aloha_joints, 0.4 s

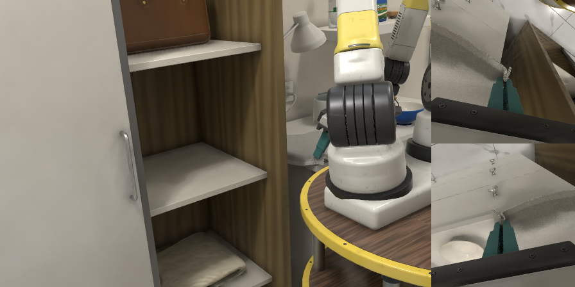R joints 37 25 11 142 7 -13 -35, 473 -307 843, 41 -2 -91, 5 100 0, 5. L joints -51 42 -6 124 -69 26 130, 472 -107 844, 39 14 -91, -34 94 0, 4. Camera -486 808 1340, 82 -47 -32, -52 -85 -8
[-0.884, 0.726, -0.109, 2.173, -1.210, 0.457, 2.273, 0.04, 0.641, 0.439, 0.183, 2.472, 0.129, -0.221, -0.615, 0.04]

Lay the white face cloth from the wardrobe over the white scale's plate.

[-0.882, 0.718, -0.121, 2.190, -1.226, 0.446, 2.279, 0.40, 0.676, 0.436, 0.199, 2.463, 0.106, -0.208, -0.613, 0.40]
